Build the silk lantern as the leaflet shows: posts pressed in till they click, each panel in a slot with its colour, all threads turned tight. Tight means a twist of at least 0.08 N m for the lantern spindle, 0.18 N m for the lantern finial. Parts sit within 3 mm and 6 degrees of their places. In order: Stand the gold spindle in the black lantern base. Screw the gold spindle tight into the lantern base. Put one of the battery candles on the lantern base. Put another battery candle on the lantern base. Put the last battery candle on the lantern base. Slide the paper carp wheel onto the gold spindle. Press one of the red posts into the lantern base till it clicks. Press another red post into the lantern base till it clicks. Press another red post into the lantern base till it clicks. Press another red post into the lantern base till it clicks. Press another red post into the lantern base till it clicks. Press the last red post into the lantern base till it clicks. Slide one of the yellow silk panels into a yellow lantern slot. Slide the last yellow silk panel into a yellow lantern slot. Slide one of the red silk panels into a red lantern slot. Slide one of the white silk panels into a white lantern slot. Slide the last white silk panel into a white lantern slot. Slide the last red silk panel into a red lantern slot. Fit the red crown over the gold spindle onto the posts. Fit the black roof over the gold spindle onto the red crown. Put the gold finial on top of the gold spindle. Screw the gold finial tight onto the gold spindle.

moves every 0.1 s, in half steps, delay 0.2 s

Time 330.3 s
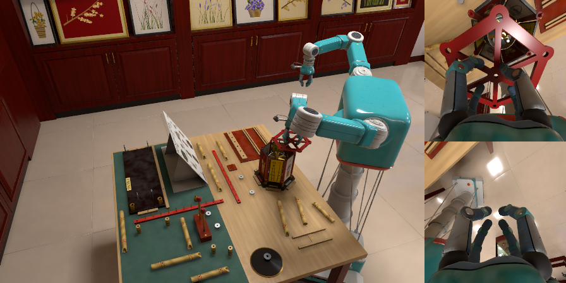C536 R639709683500600500585501552021t500483623i517500623m500517623r483500623e709653707 L595722558498600502446498584044t500518628i534500623m500461623r456500623e584652486

hold
hold
hold
L494496504
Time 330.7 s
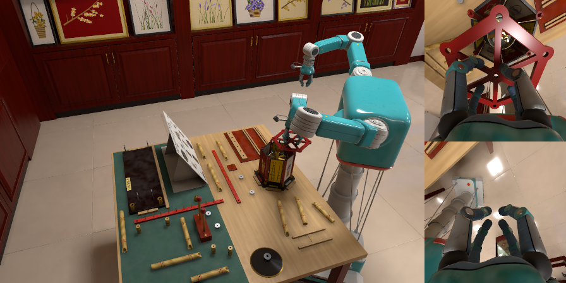C536 R639709683500600500585501552021t500483623i517500623m500517623r483500623e709653707 L595722558499600502446498584044t500518628i534500623m500461623r456500623e584652486

L486496509501500503500
L474496517
L462496524500498504500
L457498528500496506500
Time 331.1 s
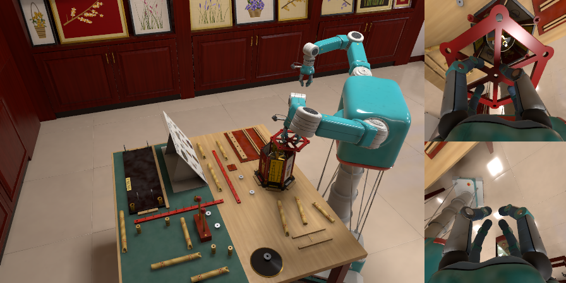C536 R640709683500600500585501552021t500483623i517500623m500517623r483500623e709653707 L591722560498600502446497584044t500518628i534500623m500461623r456500623e584652488

L457500528500498506500
L471510519
L488522508
L497526501
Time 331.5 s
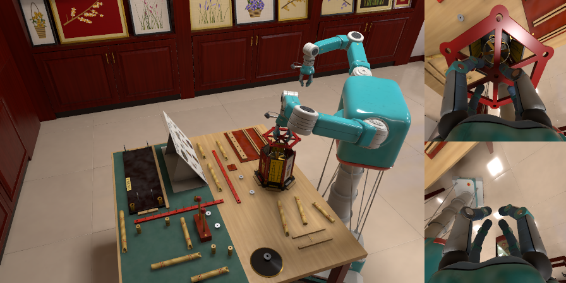C536 R639710683500600500585501552021t500483623i517500623m500517623r483500623e709653707 L583723565494600502445495583044t500518628i534500623m500461623r456500623e582654493

L501522498e499504504
L503510499e499502502
Le500500500
hold
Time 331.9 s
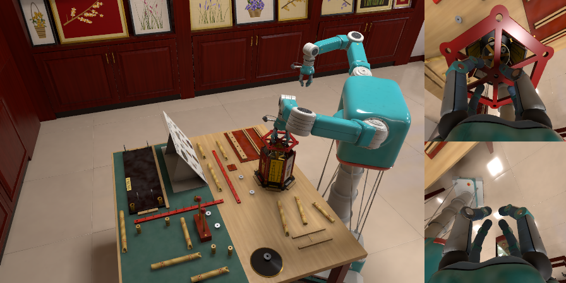C536 R639709683500600500585501552021t500483623i517500623m500517623r483500623e709653707 L582728565494600502445495583044t500518628i534500623m500461623r456500623e582656494

hold
L502504501
L502514501
L502518501
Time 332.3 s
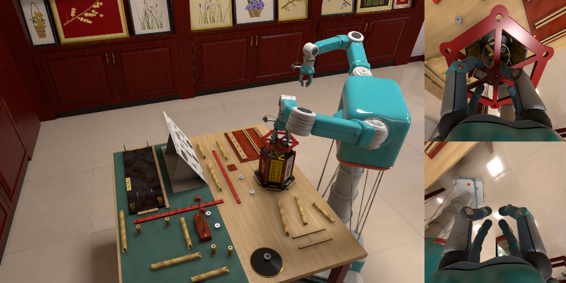C536 R639709683500600500585501552021t500483623i517500623m500517623r483500623e709653707 L582729566494600502445495583044t500518628i534500623m500461623r456500623e582656494

L503516499
L501508498
hold
hold
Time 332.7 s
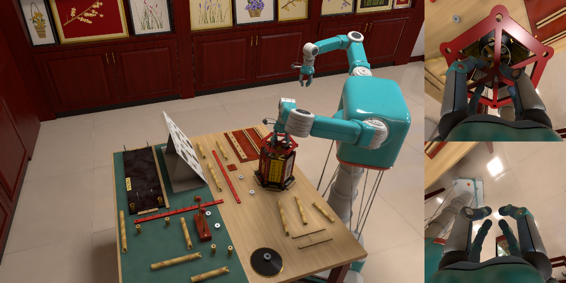C536 R639709683500600500585501552021t500483623i517500623m500517623r483500623e709653707 L582732566494600502445495583044t500518628i534500623m500461623r456500623e581658494

L503514499
L503532499
L501536498
L500528500
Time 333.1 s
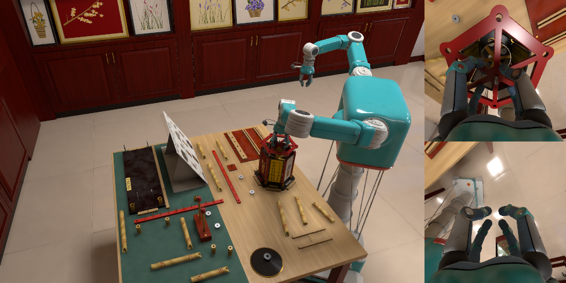C536 R640709683500600500585501552021t500483623i517500623m500517623r483500623e709653707 L582736566494600502445495583044t500518628i534500623m500461623r456500623e580660495

L502524501
L503520499
L501510498
hold
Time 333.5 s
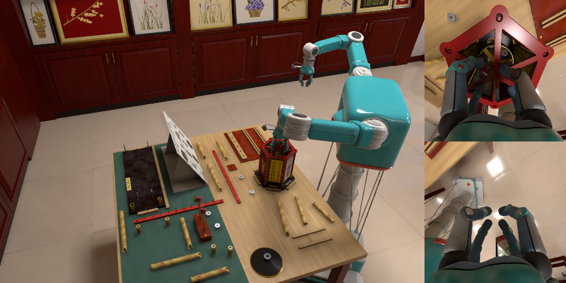C536 R640709683500600500585501552021t500483623i517500623m500517623r483500623e709653707 L582742566494600502445495583044t500518628i534500623m500461623r456500623e580664496

L502498501
hold
Lt500479489m500516496
Lt500490494i490500497m500511498r512500498
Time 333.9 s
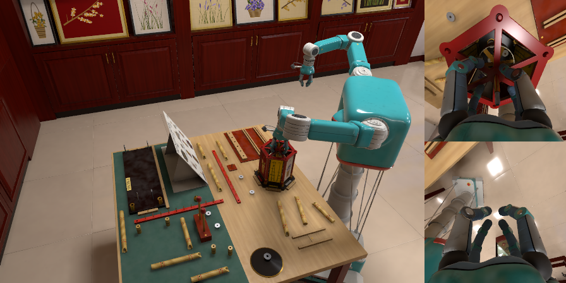C536 R640709683500600500585501552021t500483623i517500623m500517623r483500623e709653707 L582743566494600502445495583044t500518628i534500623m500461623r456500623e580664496

L500496500t500512497i503500499m500500499r504500499
Lt500526497i512500500m500493500r498500500
Lt500524497i514500500m500492500r496500500
Lt500524496i514500500m500491500
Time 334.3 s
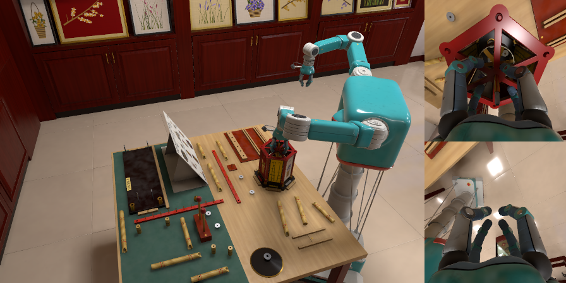C536 R640709683500600500585501552021t500483623i517500623m500517623r483500623e709653707 L582742566494600502445495583055t500529625i536500623m500460623r457500623e580664496

Lt500510498i507500500m500493500r496500500
Lt500503500i502500500
Lt500498501i499500500
Lm500499500
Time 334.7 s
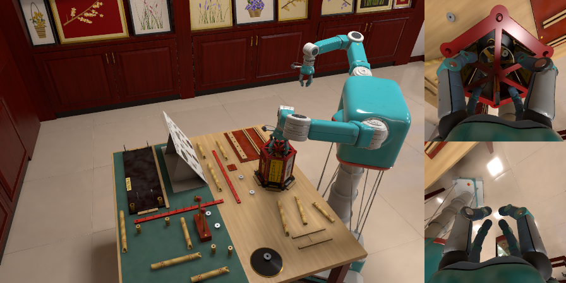C536 R639709683500600500585501552021t500483623i517500623m500517623r483500623e709653707 L582742566494600502445495583084t500549623i548500623m500452623r453500623e580664496

Lm500502500
Lt500499500m500503500
L502496501
L502490501
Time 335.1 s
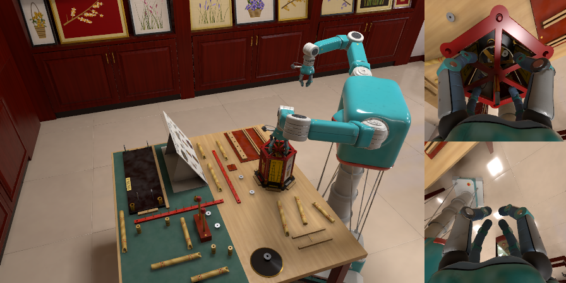C536 R639709683500600500585501552021t500483623i517500623m500517623r483500623e709653707 L582742566494600502445495583083t500547623i547500623m500451623r452500623e580664496

L502480501m500502500
L501464498m500501500r501500500
L501448498
L503418499
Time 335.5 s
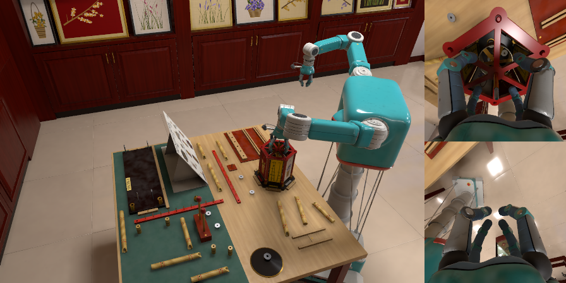C536 R639710683500600500585501552021t500483623i517500623m500517623r483500623e709653707 L582738566494600502445495583080t500547623i547500623m500453623r452500623e580662495

L502398494500496500500t500496500i496500500m500504500r504500500e517442483
L494418461500484500500t500488500i488500500m500512500r512500500
L486458423501472498500t500488500i488500500m500512500r512500500
L478502399503462497500t500488500i488500500m500512500r512500500
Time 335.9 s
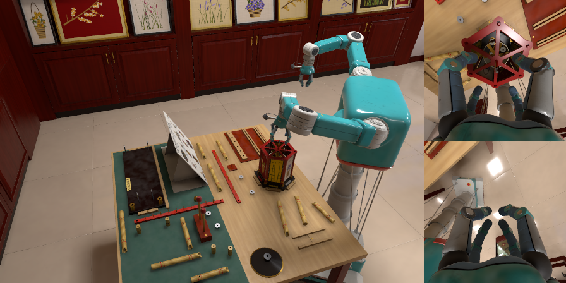C536 R640710683500600499585501552021t500483623i517500623m500517623r483500623e708653707 L581721562494600502440495580072t500542623i543500623m500457623r456500623e583652490

L476534389503458497500t500494500i495500500m500505500r505500500
L476548387501456498500t500496500i495500500m500505500r505500500
L478548388501456498500t500497499i496500499m500504499r504500499
L478548388501456498500t500492497i490500497m500511497r511500497e545518415
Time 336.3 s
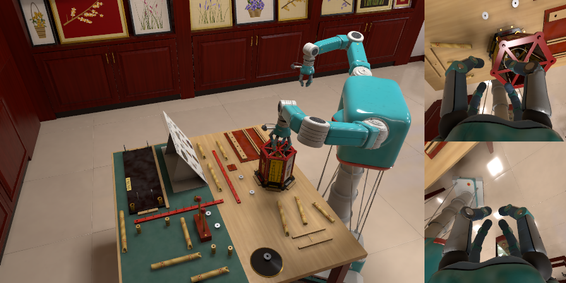C536 R639709683500600499585501552021t500483623i517500623m500517623r483500623e708653707 L577724542495600502422494562051t500532623i534500623m500467623r466500623e588653473

L476548387501456498500t500499500i498500500m500501500r502500500e550512425
L476548389501456498500t500502501i501500501
L476548389501456498500
L475546386501456498500
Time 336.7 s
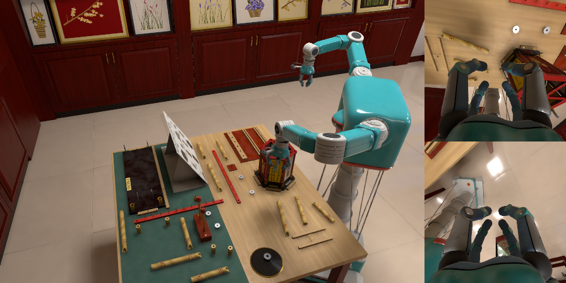C536 R640710683500600499585501552021t500483623i517500623m500517623r483500623e709653707 L570737515496600502404496529043t500528623i529500622m500472623r471500623e600658451

L475548386501456498500
L476548387501456498500
L476548387501456498500
L476546387501456498500
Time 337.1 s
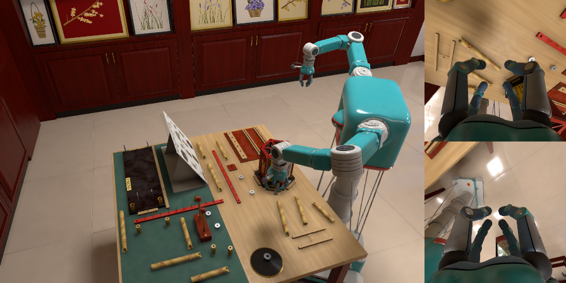C536 R640709683500600500585501552021t500483623i517500623m500517623r483500623e709653707 L565748490497600501400497495046t500530623i530500623m500470623r470500623e610662440

L474546388500456500500
L474546388498456499500e505512493
L476548387498456499500e496514499
L474546388500458500500
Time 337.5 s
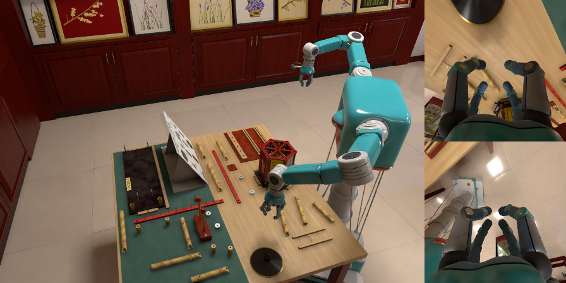C536 R640709683500600500585501552021t500483623i517500623m500517623r483500623e709653707 L559759465499600501407499463046t500530623i530500623m500470623r470500623e614665437

L476548389500458500500
L478548399498462499500
L482548415498468499500
L487540452498480499500
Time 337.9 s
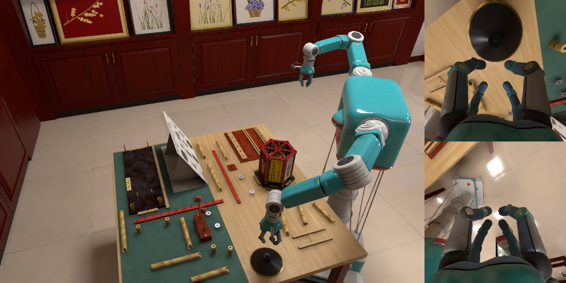C536 R640709683500600500585501552021t500483623i517500623m500517623r483500623e709653707 L554770442500600501423500436046t500530623i530500623m500470623r470500623e611671437

L496528483
L501512498
L502502501
hold
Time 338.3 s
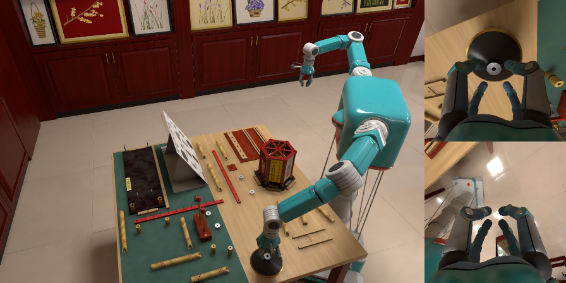C536 R639709683500600500585501552021t500483623i517500623m500517623r483500623e709653707 L552777436500600500429500429046t500530623i530500623m500470623r470500623e609677439

hold
hold
hold
hold
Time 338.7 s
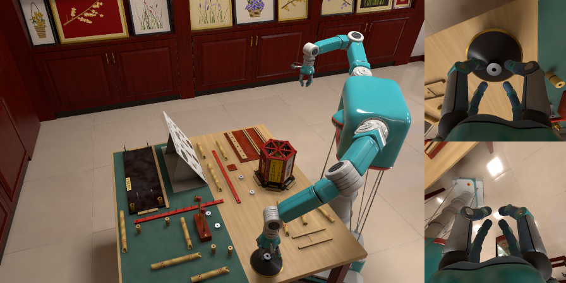C536 R639709683500600500585501552021t500483623i517500623m500517623r483500623e709653707 L552777436500600500429500429046t500530623i530500623m500470623r470500623e609677439

hold
L500496500
hold
L500498500
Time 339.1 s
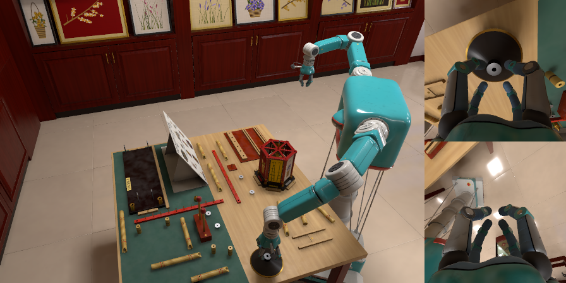C536 R640709683500600500585501552021t500483623i517500623m500517623r483500623e709653707 L552777436500600500429500429046t500530623i530500623m500470623r470500623e609677439

hold
L500502500
L502518501
L502532501
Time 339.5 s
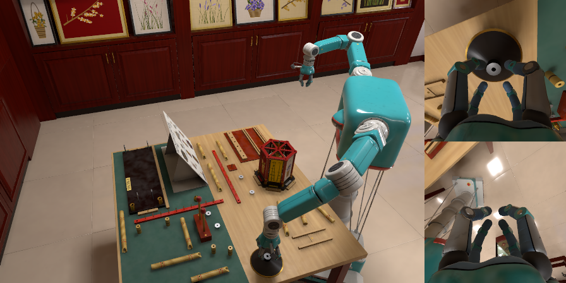C536 R640709683500600500585501552021t500483623i517500623m500517623r483500623e709653707 L552777436500600500429500429046t500530623i530500623m500470623r470500623e608677439

L502532501
L500522500
L502510501
hold
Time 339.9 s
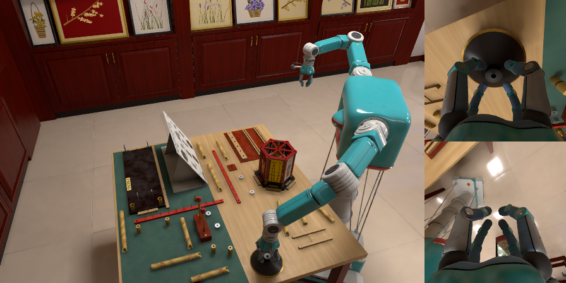C536 R639709683500600500585501552021t500483623i517500623m500517623r483500623e709653707 L552784436500600500429500429046t500530623i530500623m500470623r470500623e606682440

hold
Lt500495500i496500500m500504500r504500500
Li495500500m500505500r505500500
Lt500494500i495500500m500505500r505500500
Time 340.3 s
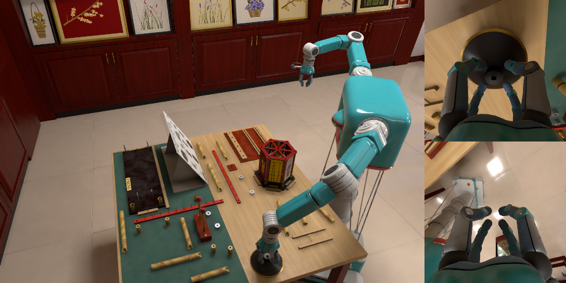C536 R640709683500600500585501552021t500483623i517500623m500517623r483500623e709653707 L552785436500600500429500429045t500529623i529500623m500471623r471500623e606682440

Lt500495500i495500500m500505500r505500500
Lt500495500i495500500m500505500r505500500
Lt500495500i495500500m500505500r505500500
Lt500495500i495500500m500505500r505500500
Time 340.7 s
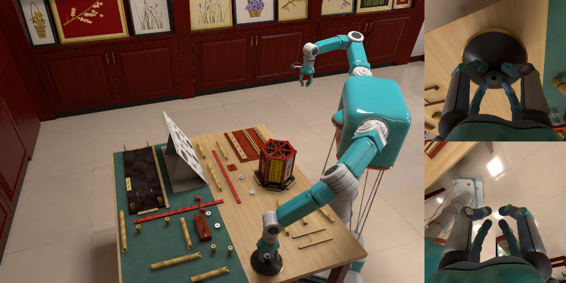C536 R640709683500600500585501552021t500483623i517500623m500517623r483500623e709653707 L552784436500600500429500429032t500522623i523500623m500477623r477500623e606682440

Lt500495500i495500500m500505500r505500500
Li500500499m500501500r505500500
Lt500500499r505500500
Lt500496498i495500498m500505498r503500498
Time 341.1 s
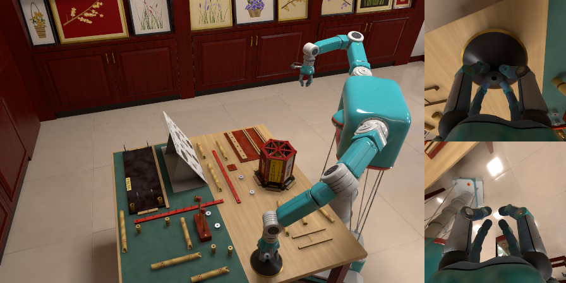C536 R640709683500600500585501552021t500483623i517500623m500517623r483500623e709653707 L552784436500600500429500429025t500518624i521500624m500479624r482500624e606682440

Lt500491496i487500496m500513495r510500495
Lt500488495i482500493m500517492r513500493
Li484500493r514500493
hold
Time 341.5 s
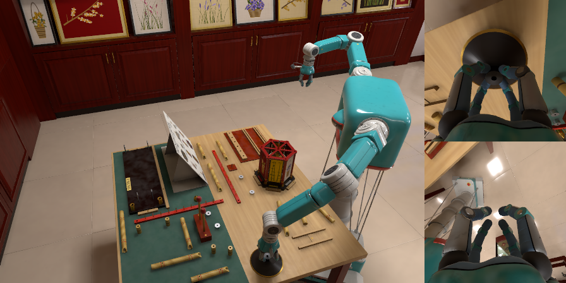C536 R640709683500600500585501552021t500483623i517500623m500517623r483500623e709653707 L552784436500600500429500429023t500517623i520500623m500480623r483500623e606682440

hold
L500486500
L502470505500502500500
L508450533502514501500
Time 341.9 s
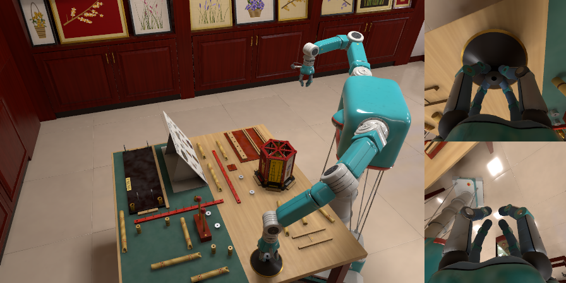C536 R639709683500600500585501552021t500483623i517500623m500517623r483500623e709653707 L552784436500600500429500429023t500517623i519500623m500481623r483500623e607681440

L513436564502528501500
L516428588500536500500t500488494i483500492m500517492r515500492
L520428601500542500500t500487493i481500491m500519490r517500491
L520428605500544500500t500485493i479500490m500521489r519500490e511458500
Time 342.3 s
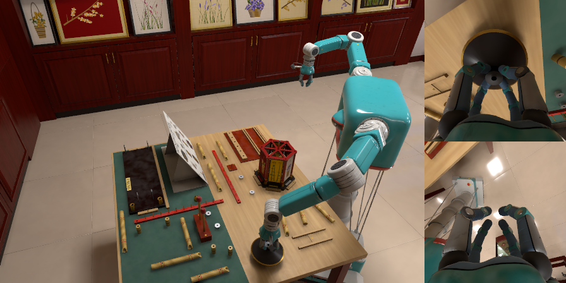C536 R640709683500600500585501552021t500483623i517500623m500517623r483500623e708653707 L554773445500600500420500440023t500517623i519500623m500481623r483500623e609674438

L520428605501544498500e505464504
L518428604501544498500t500486493e500472506
L518428604503546499500e494478510
L520430605502546501500e488480514
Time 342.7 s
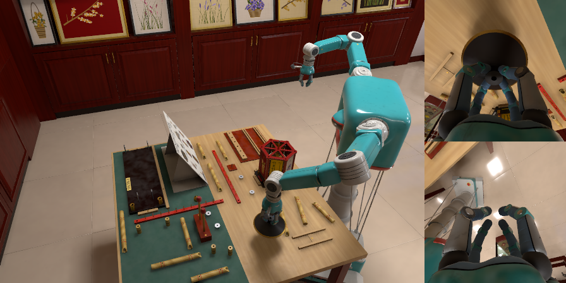C536 R639709683500600500585501552021t500483623i517500623m500517623r483500623e708653707 L558756471500600500404500473022t500516623i519500623m500481623r484500623e612664438

L520428605500544500500e478482522
L518428604501544498500e471480529
L518428604501544498500
L520428605500544500500
